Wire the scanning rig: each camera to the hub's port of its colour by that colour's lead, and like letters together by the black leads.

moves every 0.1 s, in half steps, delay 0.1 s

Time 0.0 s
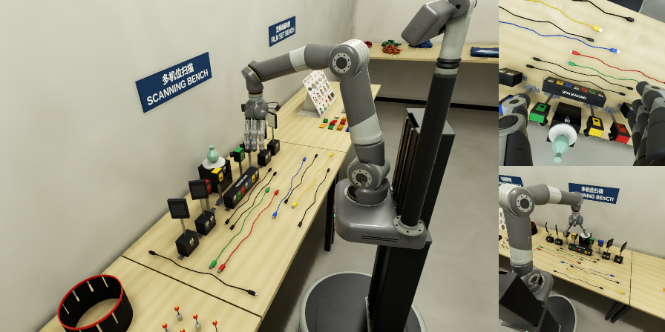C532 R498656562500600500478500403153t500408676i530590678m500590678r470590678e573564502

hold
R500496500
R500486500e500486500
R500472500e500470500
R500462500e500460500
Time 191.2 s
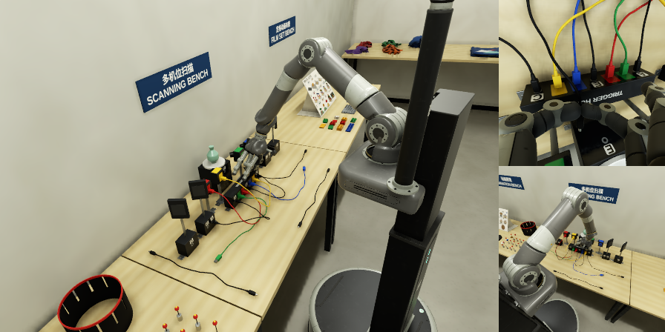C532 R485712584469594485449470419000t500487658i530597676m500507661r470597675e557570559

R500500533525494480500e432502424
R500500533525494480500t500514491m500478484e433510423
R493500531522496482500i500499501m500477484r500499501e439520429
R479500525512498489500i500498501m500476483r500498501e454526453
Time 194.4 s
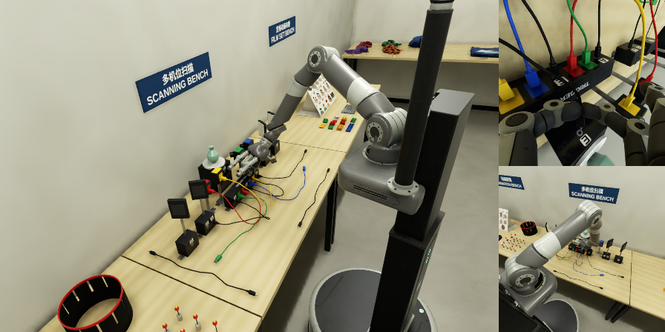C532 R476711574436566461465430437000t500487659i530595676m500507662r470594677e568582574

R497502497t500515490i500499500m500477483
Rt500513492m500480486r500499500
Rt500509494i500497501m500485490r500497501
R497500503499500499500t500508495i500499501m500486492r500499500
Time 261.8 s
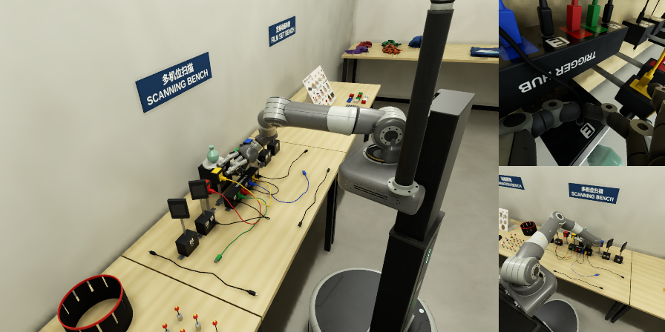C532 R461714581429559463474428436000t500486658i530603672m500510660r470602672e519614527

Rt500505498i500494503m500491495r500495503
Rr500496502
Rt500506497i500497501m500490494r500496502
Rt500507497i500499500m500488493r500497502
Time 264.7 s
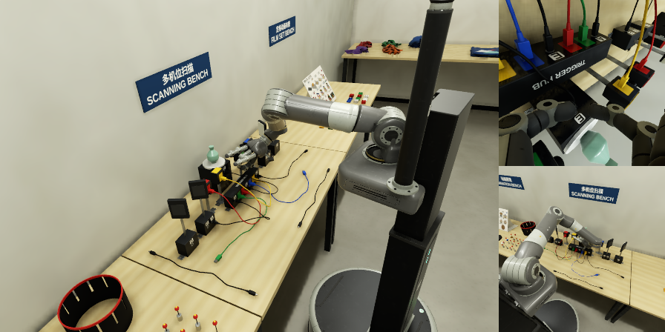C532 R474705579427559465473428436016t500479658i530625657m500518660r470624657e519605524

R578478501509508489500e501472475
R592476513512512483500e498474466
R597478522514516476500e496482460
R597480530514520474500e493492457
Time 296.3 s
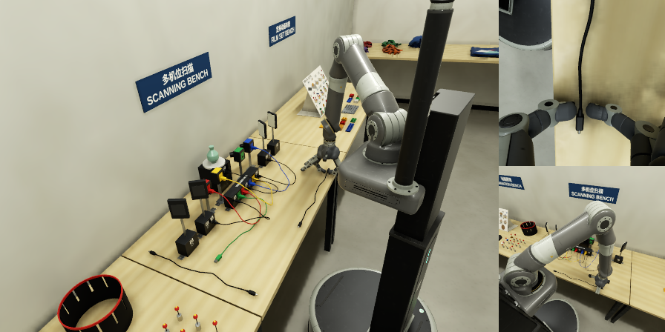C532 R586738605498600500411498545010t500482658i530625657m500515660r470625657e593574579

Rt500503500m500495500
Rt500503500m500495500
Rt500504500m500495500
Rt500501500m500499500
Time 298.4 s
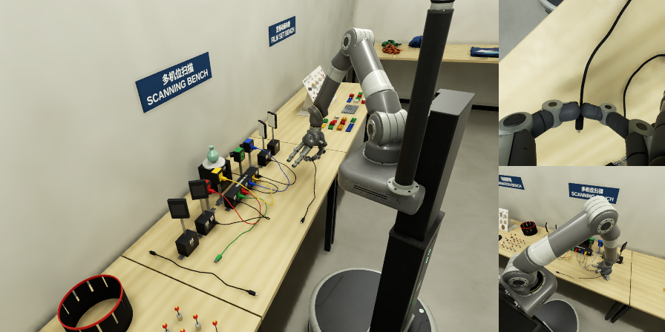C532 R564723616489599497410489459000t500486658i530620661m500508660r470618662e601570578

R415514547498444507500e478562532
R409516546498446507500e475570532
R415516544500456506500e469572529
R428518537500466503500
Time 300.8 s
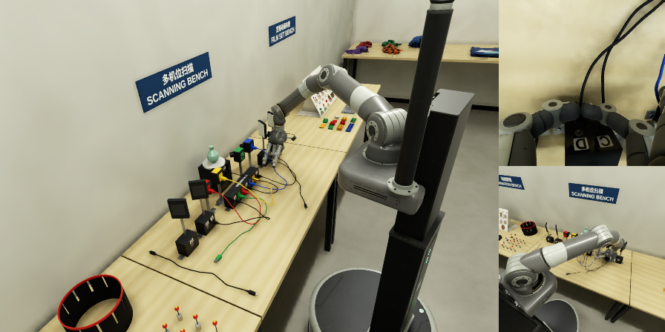C532 R521731639489598487456483412000t500486658i530615665m500508660r470612667e582605588

R490496504m500495497
Rt500503498m500494497
Rt500504498m500493496
R493498501
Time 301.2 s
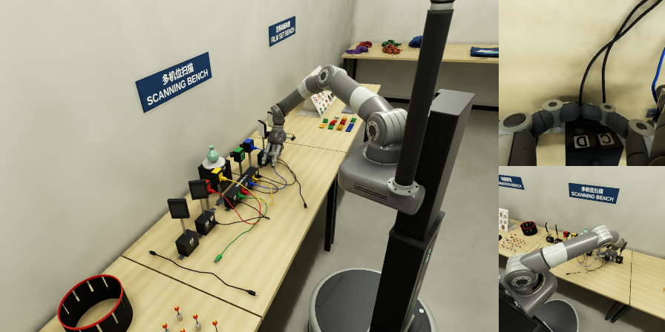C532 R520731640488598487456483412000t500486658i530612667m500508660r470612667e581606588

R491498503t500505497m500492495
R486496505499500501500m500491495
R478494509497500503500t500506497i500499501m500490495r500499501
R473494512i500498501m500489494
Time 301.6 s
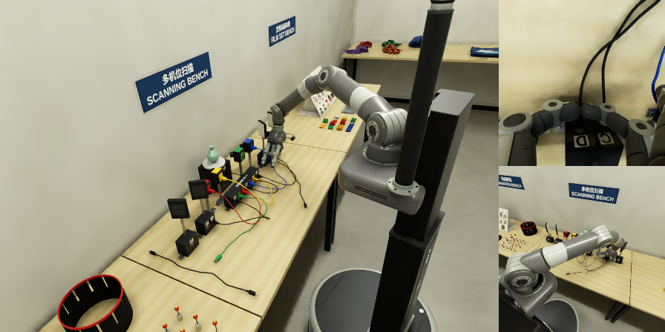C532 R520731640488598486456482412000t500486658i530612667m500508660r470612667e581607588

R468494513
R473494512t500507496i500498501m500488493r500499501
R473492512501498501500t500508496i500498501m500487492
hold
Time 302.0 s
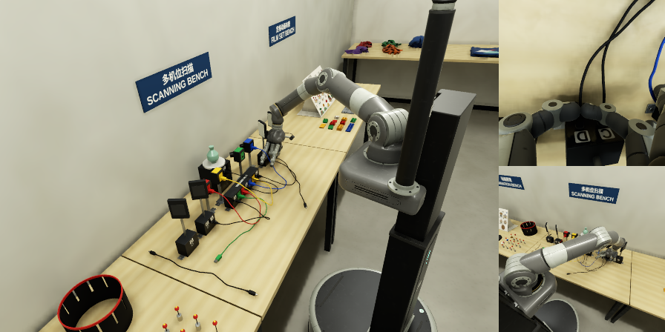C532 R518730641488598485455481413000t500486658i530610668m500508660r470611668e580609588

R473494512t500509495i500497502m500485491r500501499
hold
Rt500510494i500497502m500484490r500499500
Ri500497502m500483489r500497502
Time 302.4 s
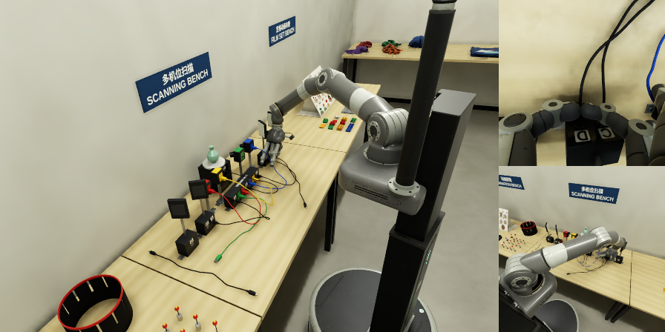C532 R518730641488598485455481413000t500486658i530607670m500508660r470611668e579609588

R473494512i500497502r500496502
R481494506t500508495i500502499m500487491r500501500
R493494501t500504498i500511493m500495496r500509493
R496494498t500494500i500517488m500509499r500514490
R496494501t500492501i500515488m500512500r500512490
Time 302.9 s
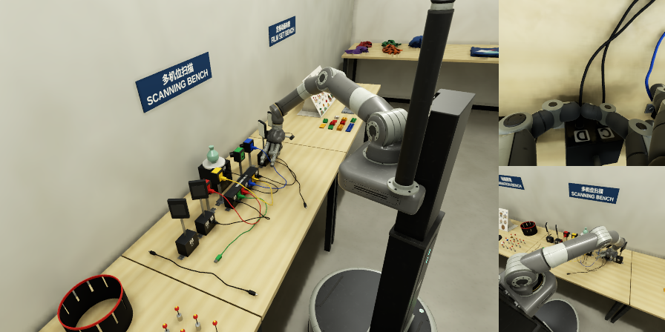C532 R518730641488598485456481412000t500486658i530609669m500508660r470613667e580608588

Rt500492500i500510492m500512500r500511490
Rt500493500m500506501r500505496
Rt500496500r500503497
R500498497t500499500m500500501
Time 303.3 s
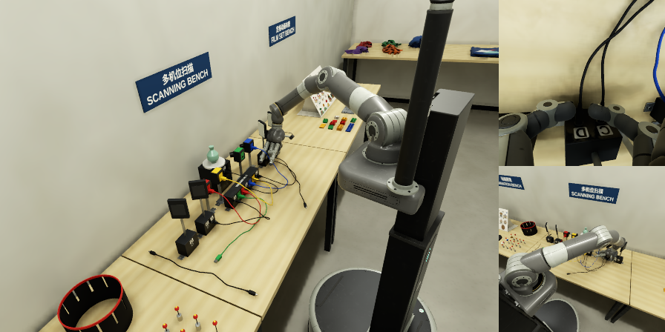C532 R518729641487598485457481412018t500478658i530625657m500519660r470622660e581607588

R510478499t500501500m500499500
R524454502t500502500
R546438514
R567434525
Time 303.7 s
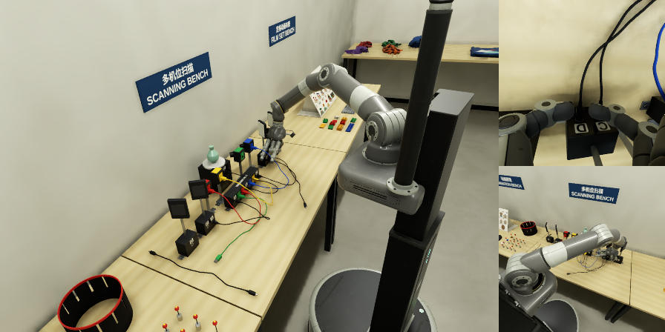C532 R520724641487598486456481412018t500478658i530625657m500519660r470625657e583602588

R559426508
R539420477
R520416451
R511416435
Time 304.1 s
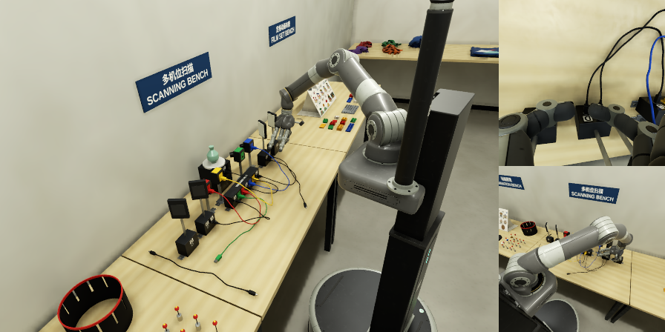C532 R532708642487598486456481412017t500479658i530625657m500519660r470625657e593587586

R510420428
R513426423
R512438413
R512448404
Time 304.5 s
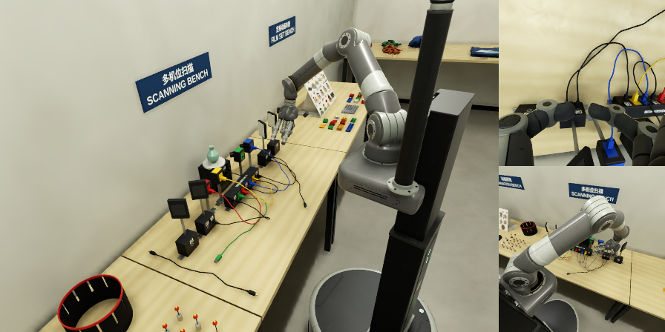C532 R535690626487598486456482412017t500479658i530625657m500519660r470625657e599567575

R512462399499506499500
R513476397499512496500
R514492394499520496500
R512506393499528493500
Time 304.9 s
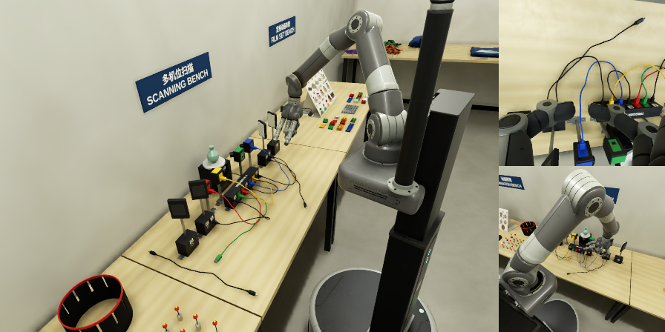C532 R538682604488598487452483414017t500479658i530625657m500519660r470625657e602551561

R514520394500534492500
R512532399500538492500
R513544406499540490500
R512554410499540490500
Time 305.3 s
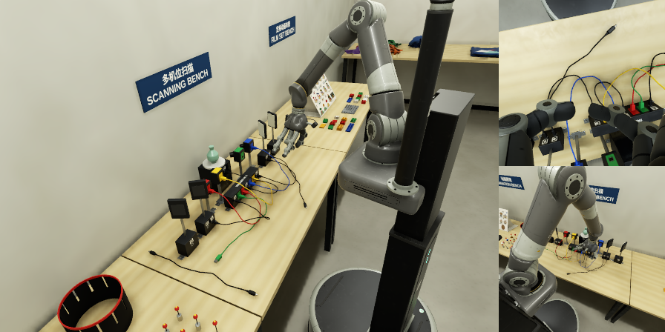C532 R541686581490599491431487429017t500479658i530625657m500519660r470625657e598542548

R511564415499540490500
R510570420497542491500
R510576425497540491500
R509580431497536491500
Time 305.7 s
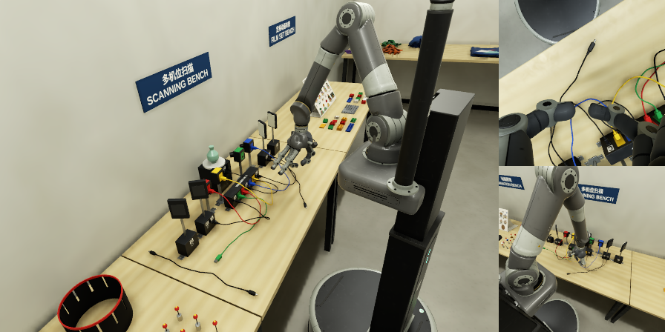C532 R543700562495600492411492455017t500479658i530625657m500519660r470625657e586543545

R508576441497530494500
R507570449497522494500
R507556463499514496500
R504542477
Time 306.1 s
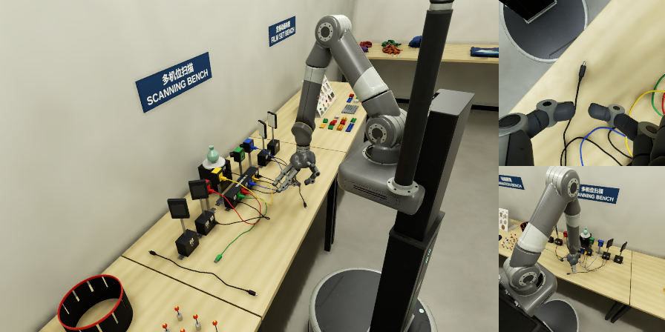C532 R545717548499600491403497477017t500479658i530625657m500519660r470625657e568552548

R500524489500502500500
R500508497
hold
hold
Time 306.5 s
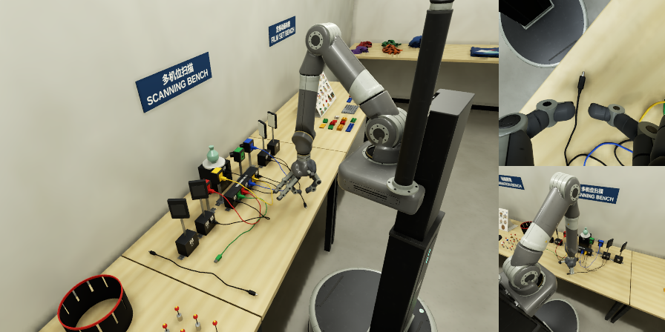C532 R546723545499600491402498481017t500479658i530625657m500519660r470625657e562557549

hold
R501500501
R501508501
R503524500
R500540500500502500500
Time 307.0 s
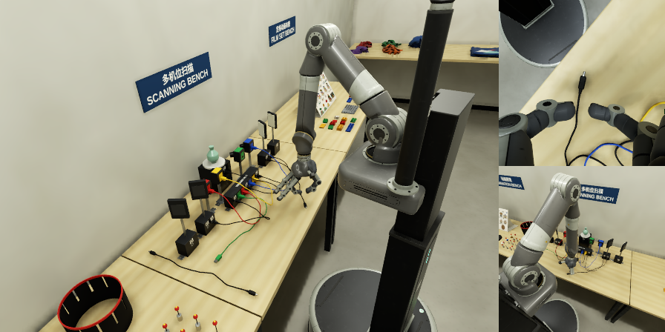C532 R546725545499600491402497480017t500479658i530625657m500519660r470625657e562557549

R500546500500504500500
R503544500
R503534500
R500526500
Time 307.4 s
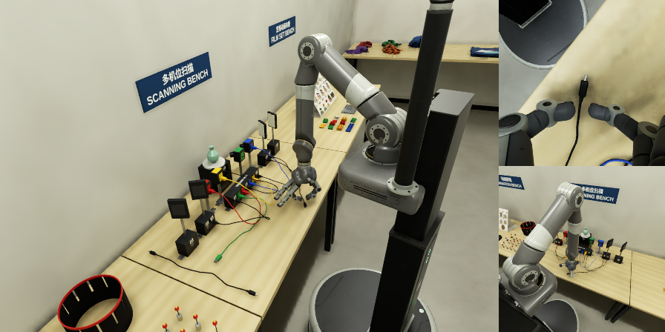C532 R547734545499600490402498482017t500479658i530625657m500519660r470625657e556566553

R500520500
R500516500t500504500m500495500
hold
Rm500495500
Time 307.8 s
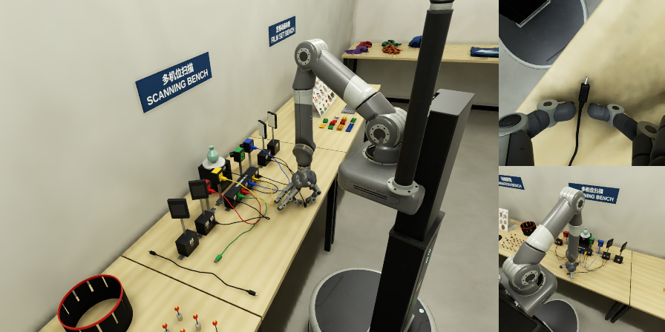C532 R546738545499600491402497482013t500481657i530625657m500517660r470625657e553571555

Rt500503500m500495500
Rt500503500m500495500
Rt500503500m500495500
Rt500504500m500495500
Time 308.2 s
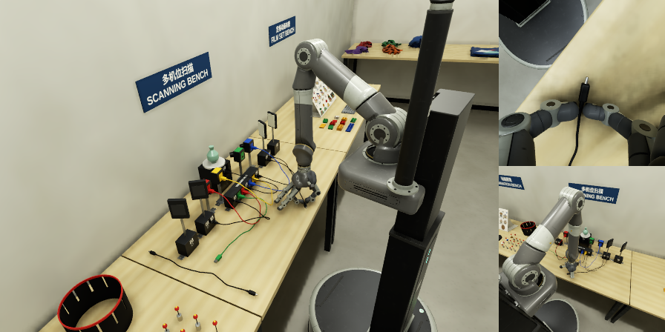C532 R546738545499600491402497482004t500484657i530625657m500511660r470625657e553571555

hold
Rt500501500m500498499
Rt500502499i500498502m500494497r500497503
R501500499i500497503r500495505
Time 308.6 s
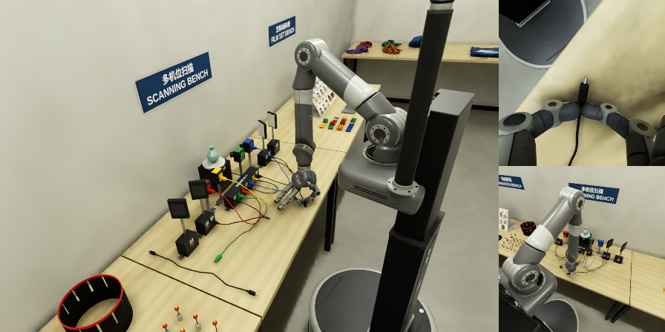C532 R546738545499600491402497482000t500485658i530625657m500509660r470625657e553571555

R501492499r500494505
R500478500500502500500t500503499i500497502r500497502
R501456501501506501500i500497502
R505436506500514503500i500497503r500502498
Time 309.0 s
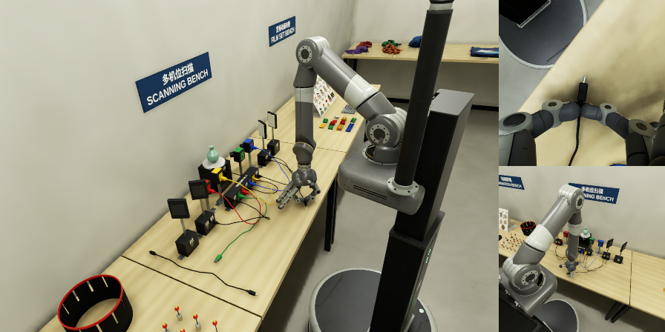C532 R546735545499600491401497483000t500485658i530620661m500508660r470616665e554569554

R512418513499524501500i500493505r500503498
R520412528497532503500
R532420544498538504500i500496503
R542434562498542504500
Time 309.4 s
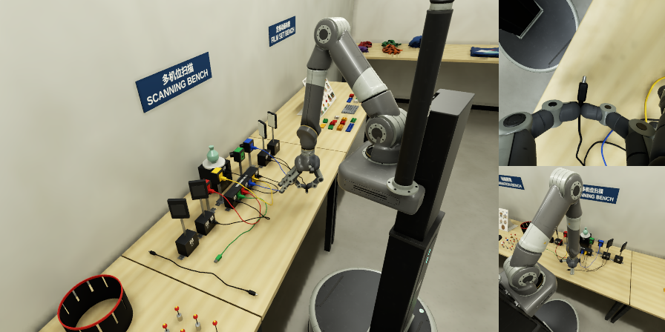C532 R550717549495599491400495504000t500486658i530614666m500508660r470616664e570553550

R543450575498546504500i500501499r500502498
R538466585498548504500i500501499r500502498
R532478593498550504500r500503498
R523486598501552504500i500502499
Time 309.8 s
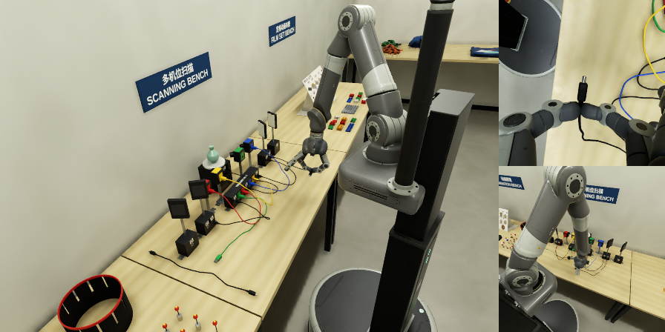C532 R559706567488599494408492539000t500486658i530614665m500508660r470615665e591545550

R518496601501554504500
R512504601501554504500
R506508601504554504500
R502512599506554503500
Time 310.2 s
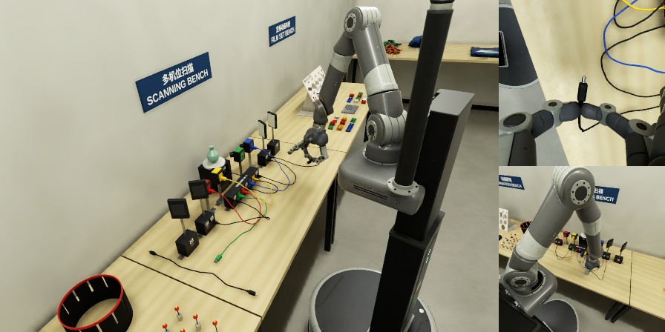C532 R562706590484599500432489573000t500486658i530616664m500508660r470619662e597547556

R497516596506554503500
R491520599506554503500
R488526599506552503500
R485528596506552503500
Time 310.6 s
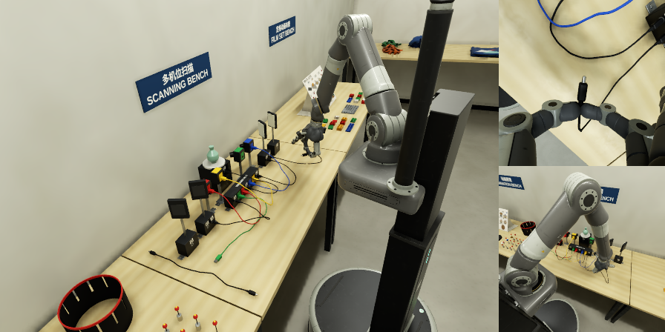C532 R561710612484598510469485594000t500486658i530616664m500508660r470619662e593554562

R481532591507550502500
R477534590508548500500
R471538590507546499500
R467540588506544500500
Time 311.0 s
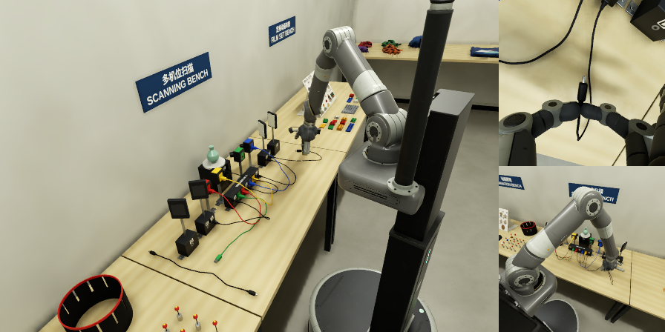C532 R557717633488598519507482598000t500486658i530616664m500508660r470619662e581565569

R465540585506542500500
R465540579507536499500
R462536568507528499500
R464530555504520499500
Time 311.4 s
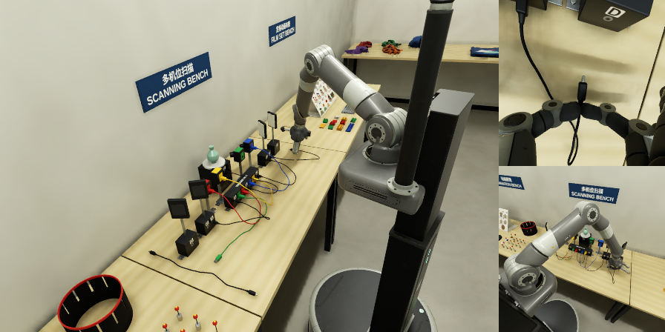C532 R550726652495597524536479591000t500486658i530616664m500508660r470619662e564582572

R470522539503512500500
R477514522
R488506508503500500500
Rr500499500
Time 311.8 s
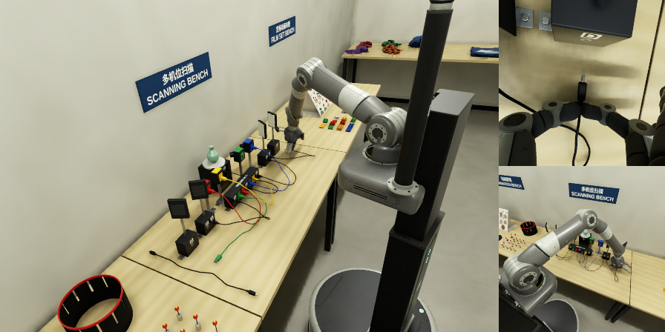C532 R544731659497597525543478588000t500486658i530616664m500508660r470619662e557594572

Ri500499501r500498501
R501498501i500498501r500496503
R496498504501500501500i500499501r500495504
R478498512503498503500r500495504
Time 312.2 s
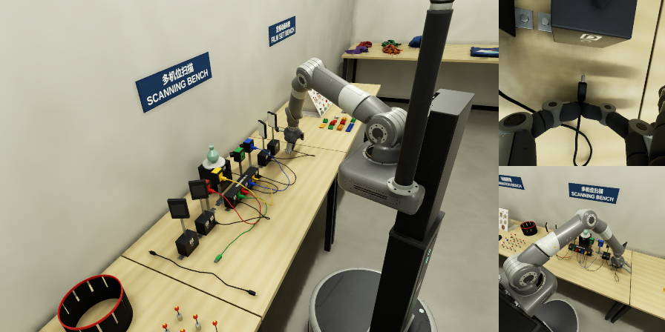C532 R544730660497596526543478588000t500486658i530615665m500508660r470616664e557594572

R467498517503496503500i500499501
R467500517501496504500i500502499r500498501
R473500515501496504500
R481498512
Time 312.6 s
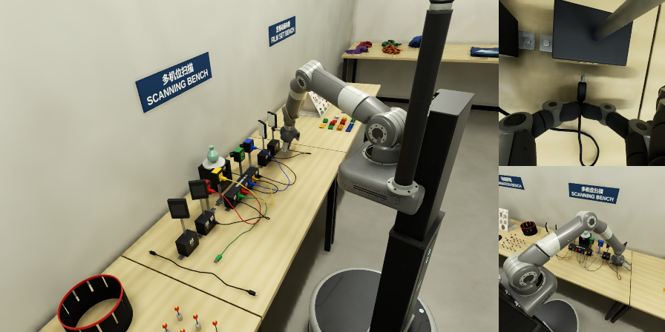C532 R538730663494596527541478588000t500486658i530616664m500508660r470612667e556596573

R486498508
R488500505
R488500505
R488500505
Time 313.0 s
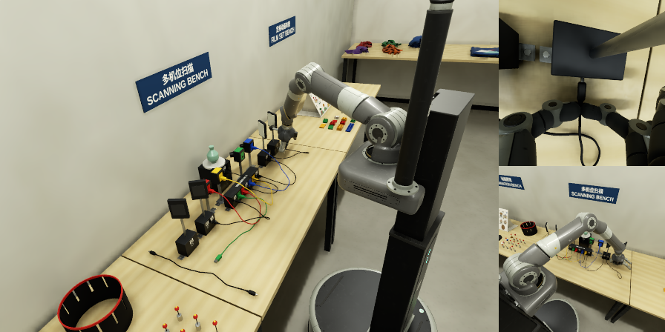C532 R535730665493596528541478588000t500486658i530616664m500508660r470612667e555599573

R488500505
R487498504r500501500
Rt500504498m500494497
Rm500493496
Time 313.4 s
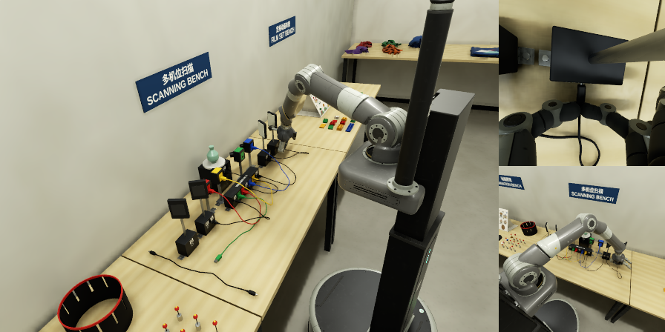C532 R533730666493596527541478588000t500486658i530616664m500508660r470613667e555600573

Rt500505497m500492495
R491498503m500491495r500501499
R484496507499500501500t500506497m500490495
R476494509i500501499m500490494r500500499
R471494513t500507496m500489493r500498501
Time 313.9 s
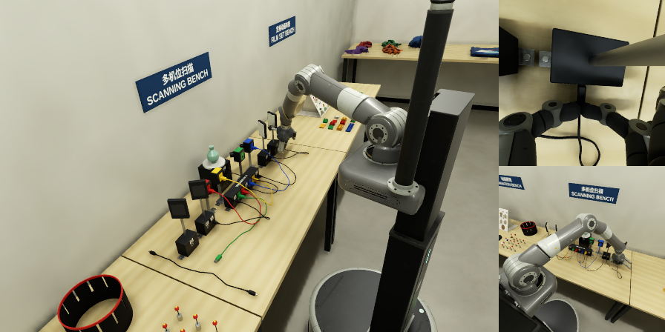C532 R533730666493596527541478589000t500486658i530616664m500508660r470613666e555601573

R470494512i500500499m500488493r500496502
R473490512
R473490512501498504500t500509495i500502499m500487492r500497502
R473490512i500503498m500486492r500498502
